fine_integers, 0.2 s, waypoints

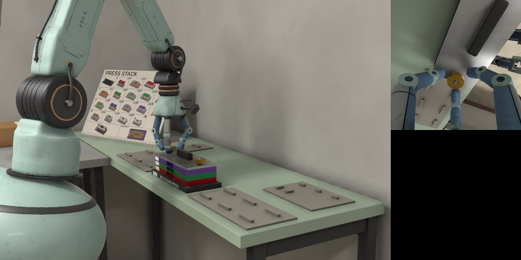R 342 -13 80, 0 -1 -100, -89 46 0, 43, tips 0 -29 146, 26 15 146, -26 14 147. Base. Camera -693 -953 374, 76 62 -17, 63 -78 -2
34226,-1316,7963,16372,-26779,72,4301,0,-2937,14623,2551,1484,14634,-2596,1429,14653,0,0,0

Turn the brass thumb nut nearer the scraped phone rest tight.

34240,-1278,7768,16333,-26803,62,4290,0,-2943,14628,2509,1498,14556,-2609,1391,14573,-8,3,0
